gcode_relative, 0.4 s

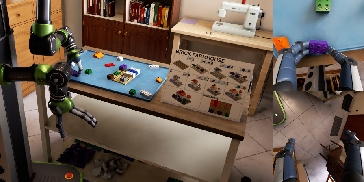R 307 -227 122, 52 -2 -86, 86 -3 52, 126, tips 0 -75 146, 12 74 147, -12 74 147. L 141 410 47, 2 10 -99, 82 -58 -4, 41, tips 0 29 144, 12 -30 146, -12 -30 146. Base. Camera 540 -1130 817, -2 87 -49, 100 6 7

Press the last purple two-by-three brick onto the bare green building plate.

T1 G91 G1 X0.0 Y-0.4 Z-0.1
T2 G91 G1 X40.1 Y26.3 Z14.3 A9.6 B6.4 C-35.0 S26.5
